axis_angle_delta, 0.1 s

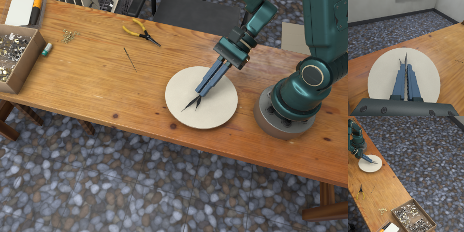R 225 13 769, 42 64 -64, 84 -54 0, 5. Camera 229 371 1293, 8 -45 -89, -97 -25 4

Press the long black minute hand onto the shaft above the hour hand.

position: 1.3 1.8 -0.2; rotation: -0.87 0.46 -0.20 2.5; gripper: 1.3
